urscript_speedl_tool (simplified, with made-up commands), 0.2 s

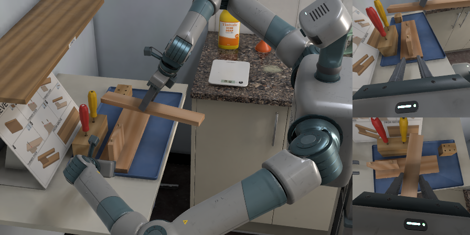R -105 963 1503, -43 88 19, 41 0 91, 54. L -231 1053 1276, 14 57 81, 99 0 -17, 40. Base. Camera 1136, 0 56 83, 100 0 0

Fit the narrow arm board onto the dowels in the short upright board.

right: speedl(in_tool([0.020, 0.005, 0.010, -0.37, 0.03, 0.64]), a=5)
right: rq_move(167)
left: speedl(in_tool([0.000, 0.000, 0.000, 0.00, 0.00, 0.00]), a=5)
left: rq_move(176)
set_base([0.000, 0.000, 0.00])
